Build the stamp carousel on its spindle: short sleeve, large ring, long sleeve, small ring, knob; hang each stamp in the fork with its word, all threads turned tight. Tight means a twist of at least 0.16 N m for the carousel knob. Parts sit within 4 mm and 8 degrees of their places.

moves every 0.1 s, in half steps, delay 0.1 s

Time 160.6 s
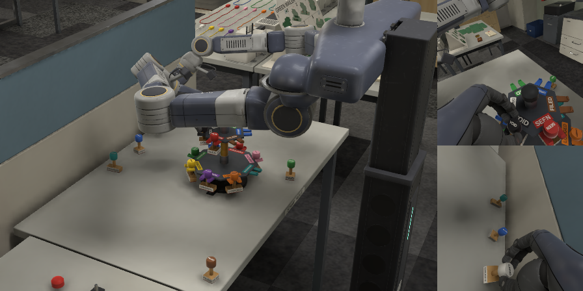C528 R465721726487597520417500445017t515531624i524564625m506563625r490543556l478542551e569661731 L493705665533591477443501418022t515472625i525436626m506436625r490457556l478458551e470654581

R561456418496538500500e540458514 L482468506500502500500t500508500i499490500m500491500r500503503l501502503
R563454418496540500500e530472508 L484470492502508502500r500502506l501502506
R563450418496542500500e516476504 L490478472502512504500i499497499l500500504
R560452420496540500500e500476500 L500494442504520504500i500500499r500500503l500500503e494490464
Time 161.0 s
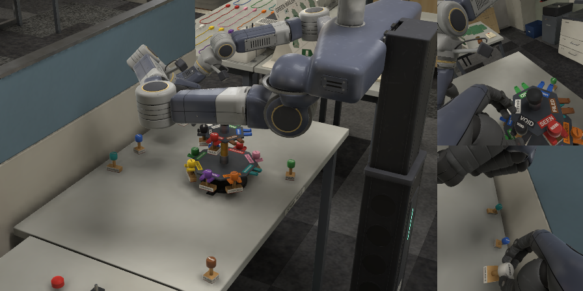C528 R478712709492597521405498470017t515531624i524564625m506563625r490543556l478542551e579651735 L489699666532592477441501420039t515480625i524425626m507426625r490460560l479460555e470652583

R558456422498538500500e486478500 L511508416506528506500r500500502l500500502
R550468430498530500500 L515514396508532508500r500500502
R542486438498522500500 L519516384508536508500r500500502
R532502450498514498500 L519516380510538508500r500500502l500500501e505510412
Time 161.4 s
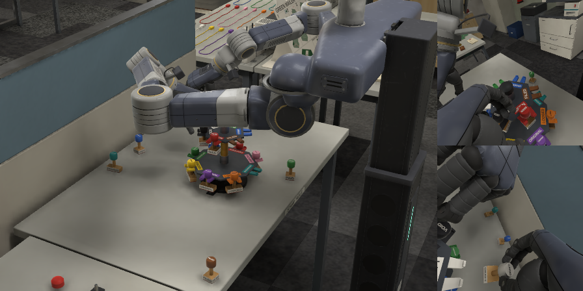C528 R491703693496598521400497497017t515531624i524564625m506563625r490543556l478542551e578647735 L490700649523594476426501432041t515481625i524425625m507426625r490460564l478460558e468651570

R524512462 L519516380510538506500e511504410
R514510480 L519514380510538506500e517502412
L521514380510538506500l501501500e525508408
R502500498 L521514378510538504500e533512408
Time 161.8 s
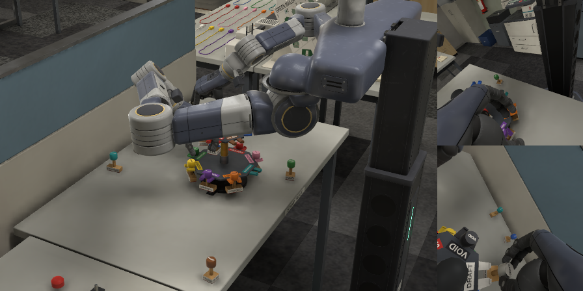C528 R496704685498598521400498503017t515531624i524564625m506563625r490543556l478542551e574648734 L494704620509597479409500459041t515481625i524425625m507426625r490460566l478460559e472653545

L519514378510538502500e539506412
Rm500494497 L517514378510538502500e549508408
L517516378512540502500e559506408
L519518380512540502500e565478410
